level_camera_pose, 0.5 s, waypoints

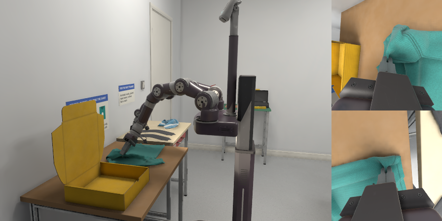R -237 540 1836, -19 98 6, 29 0 96, 5. L -271 523 1515, -49 76 -43, 24 59 77, 4. Base. Camera 580, 0 16 99, 100 0 0
R441635709481598506529500596005 L432631629451576457524559577004 B500500500

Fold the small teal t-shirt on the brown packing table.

R443637708483598506529500596007 L438635628458580457520554582000
